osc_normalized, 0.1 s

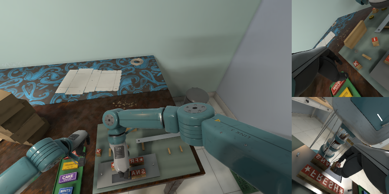R 304 34 831, -14 0 -99, -99 5 14, 9, tips 15 30 124, 16 62 125, 6 45 63. L 426 197 839, 0 1 -100, -98 21 0, 20, tips 15 -23 125, 16 -71 125, 6 -43 74. Base. Camera 129 -13 1420, 69 -12 -72, -18 -98 0

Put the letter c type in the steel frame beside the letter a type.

[0.002, 0.003, -0.029, 0.001, 0.000, 0.007, 1.00, 0.000, 0.000, 0.000, 0.000, 0.000, 0.000, 0.000, 0.000, 0.000, 0.000, 0.000, 0.000, 0.000, 0.000, 0.000, 0.59, 0.000, 0.000, 0.000, 0.000, 0.000, 0.000, 0.000, 0.000, 0.000, 0.000, 0.000, 0.000]
